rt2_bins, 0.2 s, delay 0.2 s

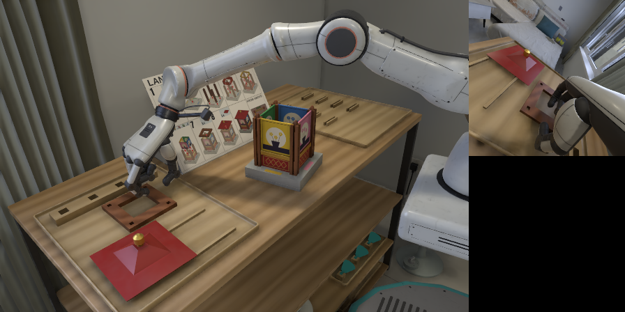R 759 338 33, 0 2 -100, 19 98 2, 25, tips 24 34 155, 23 99 156, 9 62 106, -14 57 94, -30 55 85. Base. Camera 102 884 585, 51 -71 -49, -83 -56 -6

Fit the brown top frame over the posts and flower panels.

0 129 128 124 128 128 128 208 128 128 128 128 128 128 128 128 128 128 128 128 128 128 128 128 128 128
